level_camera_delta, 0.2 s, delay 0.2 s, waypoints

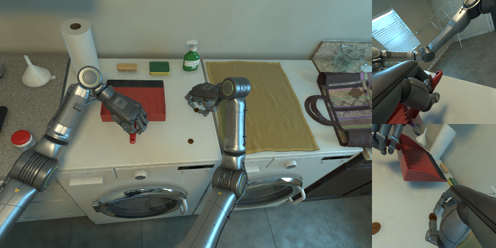R 141 809 623, 0 100 0, -76 0 65, 8, tips 21 36 128, 22 72 129, 8 52 78, -12 49 70, -25 48 64. L -106 795 483, 22 97 -11, -87 24 44, 0, tips 19 -52 145, 23 -50 74, 5 -63 141, -15 -73 145, -33 -76 131. Camera 1773, 10 82 56, 99 -12 0

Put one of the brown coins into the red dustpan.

R395451526499485500492t500504498i501496498m500501497r499503496l500501497 L501500500501499501500t497495498i500500501m501507494r500500500l500500500
